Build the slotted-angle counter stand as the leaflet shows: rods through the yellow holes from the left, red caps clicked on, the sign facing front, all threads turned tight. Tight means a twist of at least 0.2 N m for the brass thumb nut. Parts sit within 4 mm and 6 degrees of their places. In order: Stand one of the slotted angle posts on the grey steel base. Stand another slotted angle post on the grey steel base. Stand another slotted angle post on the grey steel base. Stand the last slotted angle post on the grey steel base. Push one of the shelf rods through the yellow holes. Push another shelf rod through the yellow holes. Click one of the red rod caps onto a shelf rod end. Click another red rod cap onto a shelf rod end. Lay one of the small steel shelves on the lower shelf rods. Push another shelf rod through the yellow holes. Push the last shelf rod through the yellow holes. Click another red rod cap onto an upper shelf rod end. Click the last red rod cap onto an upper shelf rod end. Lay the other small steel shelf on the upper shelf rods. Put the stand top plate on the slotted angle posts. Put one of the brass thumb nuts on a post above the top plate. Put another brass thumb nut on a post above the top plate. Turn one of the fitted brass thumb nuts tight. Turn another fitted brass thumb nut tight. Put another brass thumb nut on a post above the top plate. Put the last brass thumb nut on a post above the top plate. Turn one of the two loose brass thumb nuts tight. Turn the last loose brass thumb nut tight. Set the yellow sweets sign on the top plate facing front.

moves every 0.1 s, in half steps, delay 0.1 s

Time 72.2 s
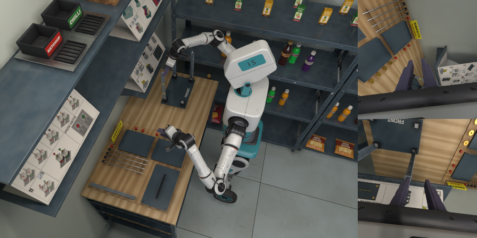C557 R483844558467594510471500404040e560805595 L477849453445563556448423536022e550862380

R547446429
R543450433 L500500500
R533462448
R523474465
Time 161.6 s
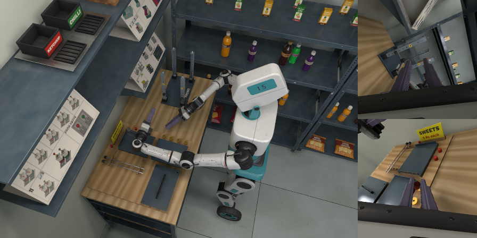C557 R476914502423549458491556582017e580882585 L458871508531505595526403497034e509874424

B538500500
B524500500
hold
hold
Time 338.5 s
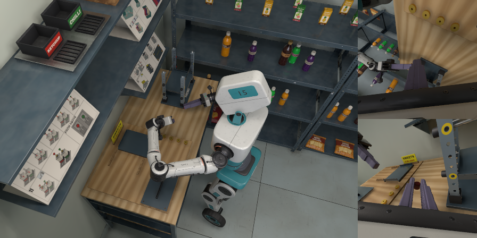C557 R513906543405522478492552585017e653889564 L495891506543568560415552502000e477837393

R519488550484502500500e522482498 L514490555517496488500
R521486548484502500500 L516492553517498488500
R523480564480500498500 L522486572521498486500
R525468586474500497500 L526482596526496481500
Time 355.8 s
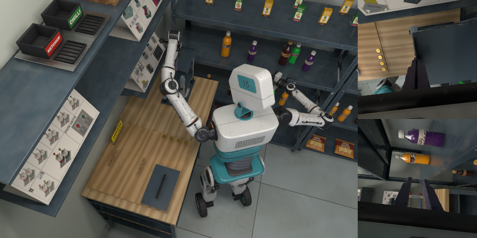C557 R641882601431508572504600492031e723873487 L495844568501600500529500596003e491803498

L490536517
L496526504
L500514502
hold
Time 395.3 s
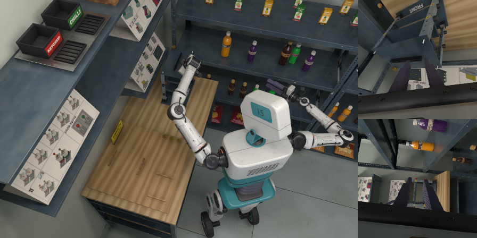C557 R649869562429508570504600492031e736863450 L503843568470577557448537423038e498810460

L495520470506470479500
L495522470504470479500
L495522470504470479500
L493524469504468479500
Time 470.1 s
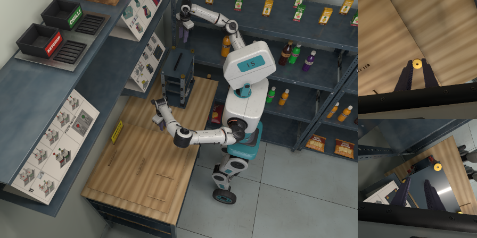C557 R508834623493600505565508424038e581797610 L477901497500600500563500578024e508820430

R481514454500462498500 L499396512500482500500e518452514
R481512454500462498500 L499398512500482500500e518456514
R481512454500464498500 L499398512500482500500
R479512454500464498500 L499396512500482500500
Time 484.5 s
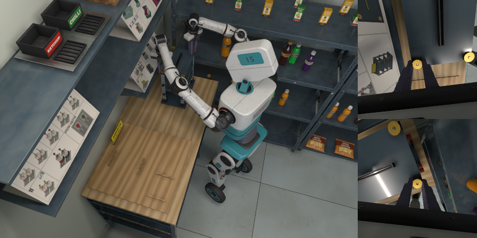C557 R526855618500600500585500552024e596809602 L476855572500600500588500452024e502811505

R500500498500606500500 L500500502500608498500
R500500498500606500500 L500500502502608500500
R500500498500606500500 L500500500502606500500
R500500500500606500500 L502500500500606500500
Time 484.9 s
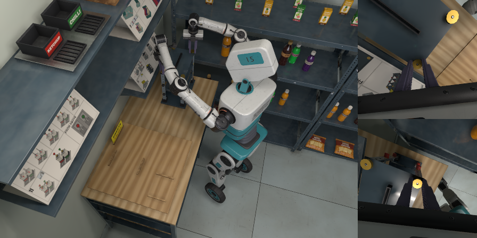C557 R526855618500600500596500473024e596807602 L476855572500600500525500403024e502812505

R500500500500606502500 L502500500500606500500
R500500500500606502500e503488492 L502500502500606500500e500498502
R500500500500606500500 L500500500500606500500
R498500500500592500510 L500500500500592500510
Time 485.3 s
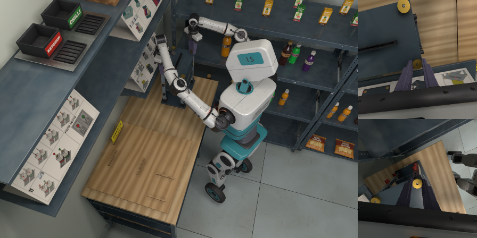C557 R526855618500600500546500411024e597805600 L476855572500600500446500416024e502813506

R500500500500516500500 L500500500500516500500
R500500500500434500500 L500500500500434500500
R500500500500398500500 L500500500500400500500
R500500500500394500500 L500500500500394500500
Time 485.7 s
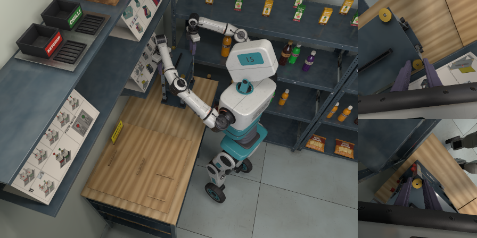C557 R526855618500600500552500415034e597806601 L476855572500600500452500412034e502813506

R500500500500394500500 L500500500500392500500
R500500500500394500500 L500500500500392500500
R500500500500394500500 L498500500500394500500e504492496
R500500500500394500500 L498500500502394500500
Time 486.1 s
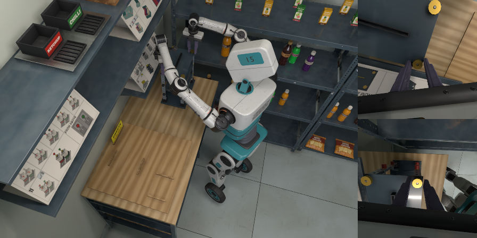C557 R526855618500600500598500480034e596808602 L476855572500600500532500405034e502811506

R500500500500392500500 L500500500502394500500
R500500500500392500500 L500500498500394500500
R500500502500394500500 L500500500500394500500
R500500502500394500500 L500500500500394500500
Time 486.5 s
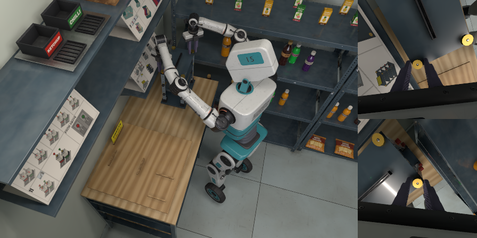C557 R526855618500600500581500559034e596810603 L476855572500600500591500459034e502810505

R500500500500394500500 L500500500500394500500
R500500500500394500500 L500500500500392500500e508490501
R500500500500394500500 L500500500500392500500
R500500502500394500500e502500500 L500498500500394500500
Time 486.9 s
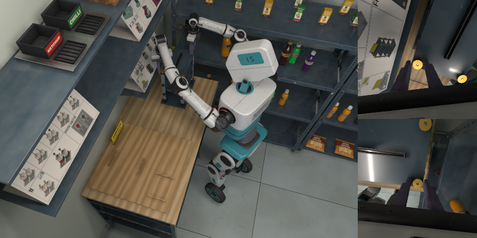C557 R526855618500600500512500599034e596811604 L476855572500600500592500539034e504809505

R500500500500394500500 L500498500500394500500
R500500500500394500500 L500500500500394500500
R500500500500394500500 L500500500500394500500
R500500500500394500500 L500500500500394500500
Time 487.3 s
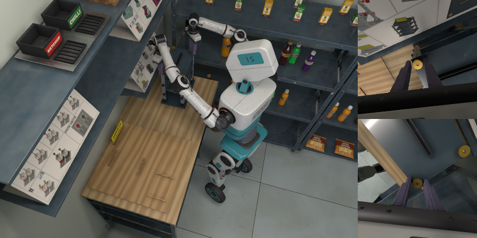C557 R526855618500600500436500577034e596812604 L476855572500600500534500594034e504808505

R500500500500394500500 L500500500500394500500
R500500500500392500500 L502500500500394500500
R500500500500392498500 L502500500500394500500
R500500500500394498500 L500500500500394500500
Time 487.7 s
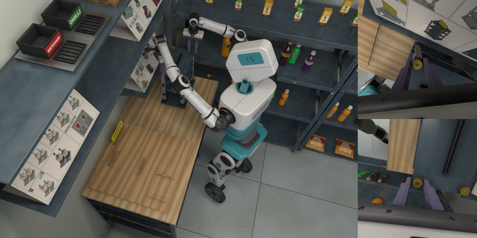C557 R526855619500600500400500505034e595813605 L476855572500600500454500589034e505806505

R498500498500394500500 L498500500500394500500e511488507
R500500500500394500500 L498500500500394500500
R502500502500394500500 L502498500500394500500
R500500500500402500466 L502500500500400498466
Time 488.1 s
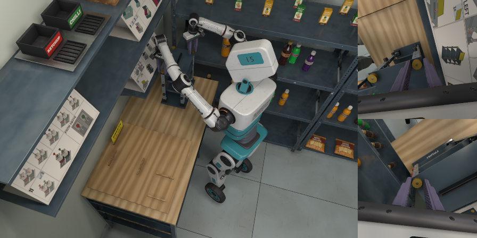C557 R526855618500600500429500430034e595814605 L476855572500600500404500527034e507804505

R498500500500440500500 L500500500500440498500
L498500500500482500500
hold
hold
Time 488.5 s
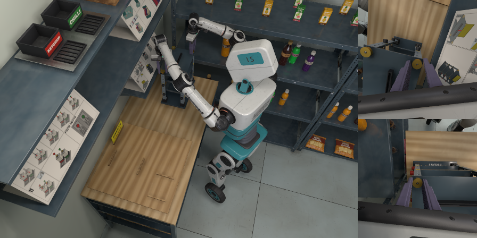C557 R526855618500600500459500409024e594815605 L476855572500600500400500491026e507804506

hold
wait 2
R500500500500546500500 L500500500500546500500
R500500500500592500500 L500500500500590500500
R500500500500604500500 L500500500500604500500
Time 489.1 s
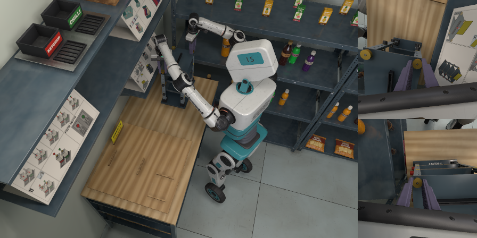C557 R526855619500600500437500422024e595814605 L476855572500600500401500515025e507805506

R500500500500606500500e506490497 L500500500500606500500
R500500500500606500500 L500500500500606500500
R500500500500606500500 L500500500500606500500
R500500498500606500500 L500500500500606500500
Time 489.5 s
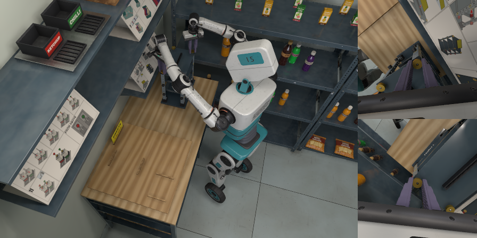C557 R526855619500600500400500492024e595813604 L476855572500600500443500582024e505807506

R500500498500606500500 L500500500500606500500
R500500498500606500500 L500500500502608500500
R500500498500606500500 L500500500502608500500
R500500498500606500500 L500500500500606500500
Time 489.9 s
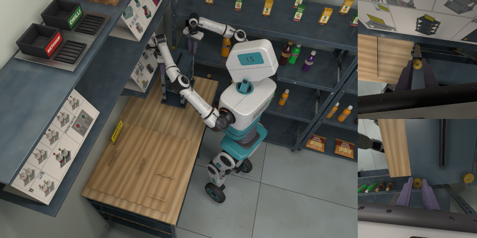C557 R526855619500600500426500568024e596812604 L476855572500600500522500598024e504808505

R500500498500606500500 L500500500500606500500e500500500
R500500500500608500500 L500500500502606500500
R500500500500608500500 L500500500502606500500
R500500500500606500500 L500500500500606500500
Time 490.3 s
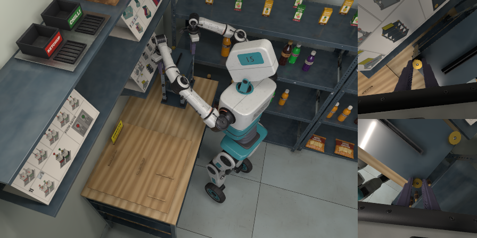C557 R526855618500600501500499600024e596811604 L476855572500600500586500551024e503809505

R500500500500606502500e504486496 L500500500500606500500
R498500500500606502500 L500500500500606500500
R498500500500606500500 L500500500500606500500
R498500500500606500500 L500500500500608500500
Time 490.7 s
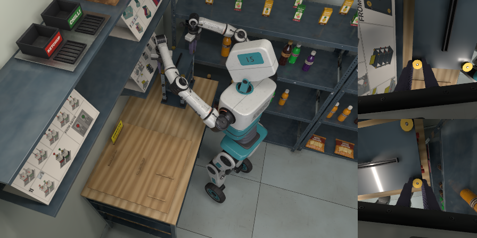C557 R526855618500600500573499569024e596809602 L476855572500600500596500471024e502810505

R500500500500606502500 L500500500500608500500
R500500500500608502500 L500500500500606500500
R500500500500608500500 L500500500500606500500
R500500500500606500500 L500500500500606500500
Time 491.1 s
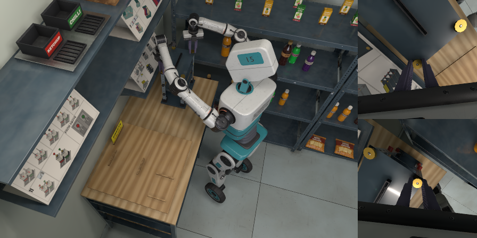C557 R526855618500600500600500493024e596808601 L476855572500600500544500410024e502812505

R500500500500606502500 L500500500500606500500e500500502
R500500500500606500500 L500500500500606500500
R500500502500606500500 L500500500500606500500
R500500500500606500500 L500500500500606500500
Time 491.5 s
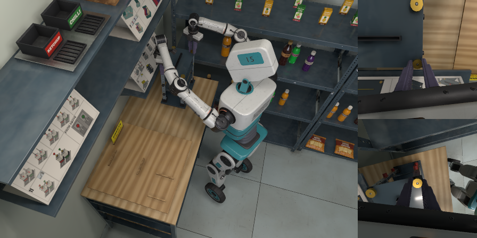C557 R526855618500600500563500422024e596807601 L476855572500600500464500407024e501813506

R500500500500592500510 L500500500500592500510
R500500500500516500500 L500500500500516500500
R502500500500434500500 L500500500500434500500
R502500500500400500500 L500500500500400500500
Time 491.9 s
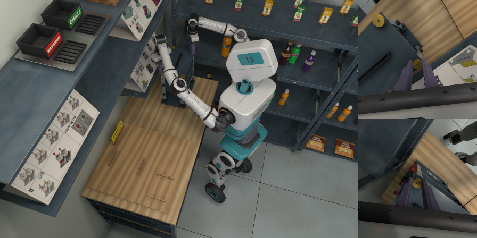C557 R526855618500600500534500406034e597806601 L476855572500600500436500423024e501813506

R500500500500394500500e500502502 L500500500500394500500
R500500500500392500500 L500500500500394500500
R500500500500392500500 L500500500500392500500e506490497
R500500500500394500500 L500500500500392500500
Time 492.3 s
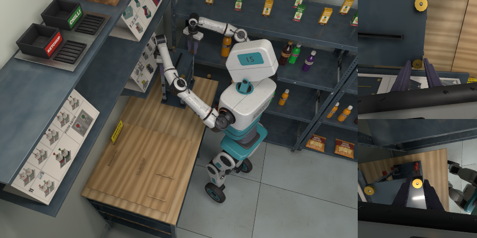C557 R526855618500600500592500461034e597807602 L476855572500600500512500401034e502812506

R500500500500394500500 L500498500500394500500
R500500500500394500500 L500498500502394500500
R500500500500394500500 L500500500502394500500
R500500500500394500500 L500500500500394500500
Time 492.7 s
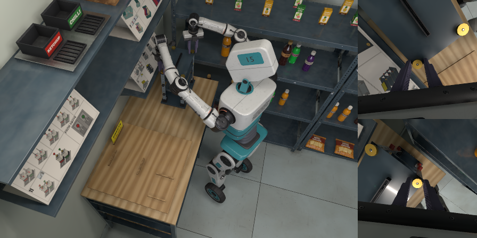C557 R526855618500600500591500541034e596809603 L476855572500600500581500441034e502811505

R500500500500394500500 L500500500500394500500
R500500502500394500500 L500500500500394500500
R500500500500394500500 L500500500500394500500
R500500500500394500500 L500500500500394500500e506490499
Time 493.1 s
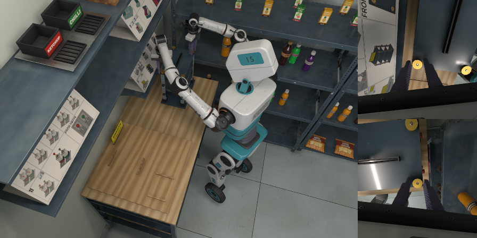C557 R526855618500600500533500595034e596811603 L476855572500600500598500519034e503810505

R500500502500392500500 L500500500500394500500
R500500500500392500500 L500500500500394500500
R500500500500394500500 L500500500500392500500
R500500500500394500500 L500500500500392500500
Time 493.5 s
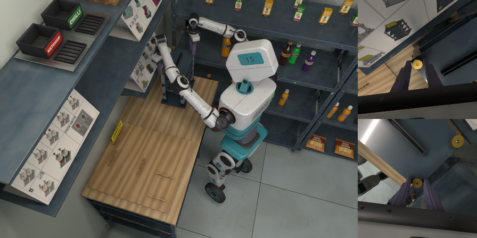C557 R526855618500600500452500588034e596812604 L476855572500600500553500585034e504808505

R500500500500394500500 L502500500500394500500
R500500500500394500500e498498498 L502500500500394500500
R500500500500394500500 L500498500500394500500
R500498498500394500500 L500498500500394500500e510488503
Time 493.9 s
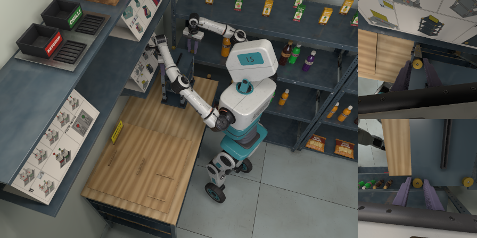C557 R526855619500600500403500525034e596812605 L476855572500600500473500596034e505807505

R500500500500394500500 L500500500500394500500
R500500500502394500500 L500500500500394500500
R498500500502394500500 L500500500500394500500
R498500500500392498500 L500500500500394500500
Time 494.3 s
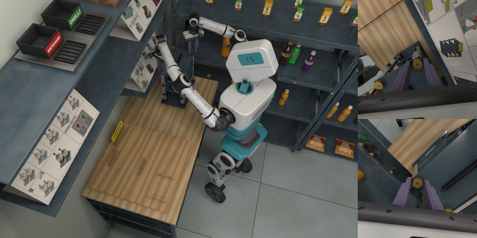C557 R526855618499600500416500446034e595814605 L476855572500600500411500546034e507805505

R500500500500400498466 L500500500500402498466
R500500500500440500500 L498500500500440500500
R500500500 L500500500500480500500
hold
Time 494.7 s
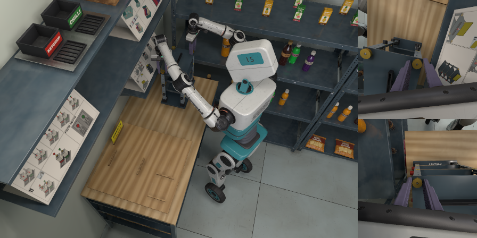C557 R526855618500600500459500409024e595814605 L476855572500600500400500491033e507804505

L500500500
hold
hold
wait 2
R500500500500546500500 L500500500500546500500
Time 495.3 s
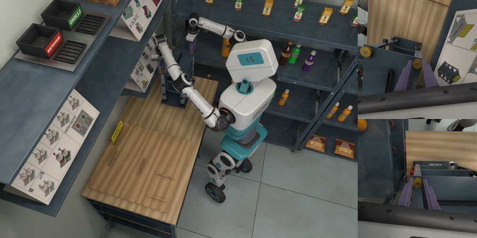C557 R526855618500600500458500409024e595814605 L476855572500600500400500490024e507804505

R500500500500592500500 L500500500500592500500
R500500500500604500500 L500500500500606500500
R500500500500606500500 L500500500500606500500
R500500500500606500500 L500500500500606500500
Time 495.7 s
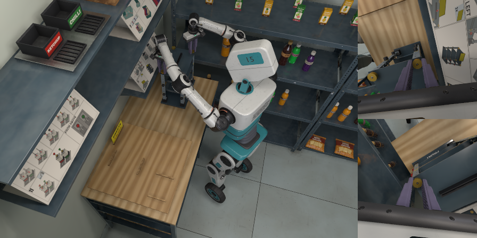C557 R526855619500600500407500462024e595814605 L476855572500600500421500561024e506806505

R500500500500606500500 L500500500500606500500
R500500500500606500500e504490498 L500500500500606500500e498500498
R500500500500606500500 L500500500500606500500
R500500500500606500500 L500500500500606500500
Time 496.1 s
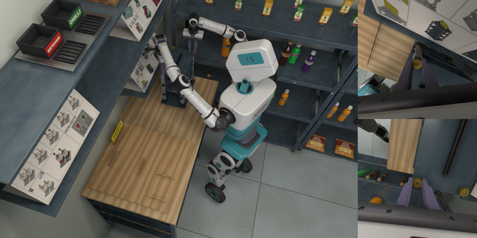C557 R526855619500600500409500542024e596812604 L476855572500600500491500600024e505807505

R500500498500606500500 L500500500500606500500
R500500498500608500500 L500500500500606500500
R500500500500608500500 L500500500500608500500
R500500500500606502500 L500500500500608500500
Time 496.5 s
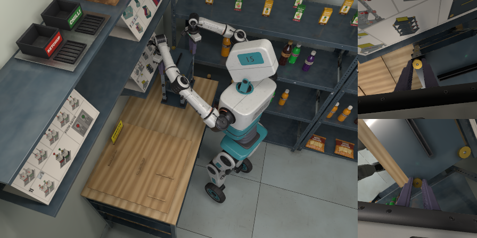C557 R526855618500600501469500595024e596811604 L476855572500600500567500574024e504809505

R500500500500606502500 L500500500502606500500
R500500500500606500500 L500500500502606500500
R500500500500606500500e501490492 L500500500500606500500
R500500500500606502500 L500500500500606500500
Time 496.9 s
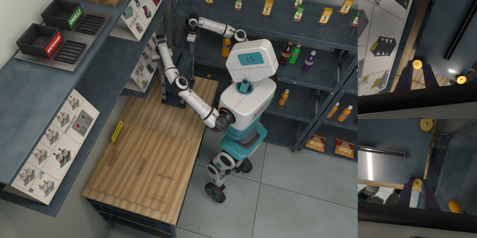C557 R526855618500600500548499588024e596810603 L476855572500600500600500502024e503810505

R500500500500606502500 L500500500500606500500
R500500500500606500500 L500500500500606500500e500500502
R498500500500608500500 L500500500500606500500
R500500500500608500500 L500500500500606500500
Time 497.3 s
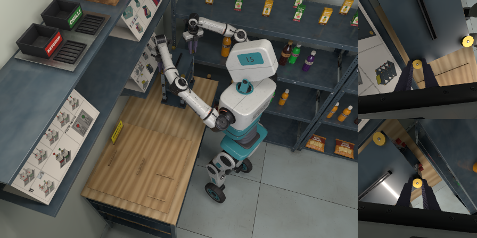C557 R526855618500600500597500524024e596809602 L476855572500600500569500428024e502811505

R500500500500606502500 L500500500500606500500
R500500500500606502500 L500500500500608500500
R500500500500606500500 L500500500500608500500
R500500500500606500500 L500500500500606500500
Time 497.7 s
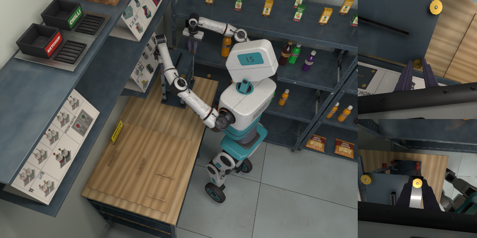C557 R526855618500600500584500445024e596807601 L476855572500600500494500400024e502812506

R500500500500606500500 L500500500500606500500
R500500500500606500500 L500500500500606500500
R500500500500592500510e501488492 L500500500500592500510
R500500500500516500500 L500500500500516500500
